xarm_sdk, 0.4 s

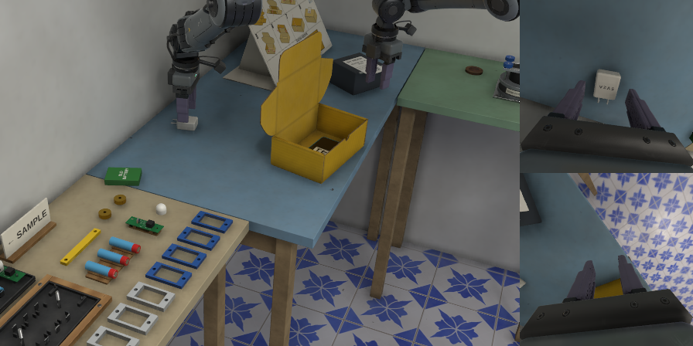R 399 -170 130, 0 0 -100, -89 -46 0, 40. L 462 338 49, 0 1 -100, -92 39 0, 68. Base. Camera -1153 559 913, 81 -22 -54, -23 -97 4
right.set_servo_cartesian([399.4, -170.1, 130.1, -180.0, -0.1, -62.7])
right.set_gripper_position(361)
left.set_servo_cartesian([462.0, 338.0, 48.9, 179.9, 0.4, -112.7])
left.set_gripper_position(618)
base.move(0.0, 0.0, 0.0)

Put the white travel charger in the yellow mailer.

right.set_servo_cartesian([399.7, -170.1, 130.2, -180.0, -0.1, -62.7])
left.set_servo_cartesian([462.0, 336.8, 14.1, 180.1, 0.1, -112.8])
base.move(0.1, 0.0, 0.0)
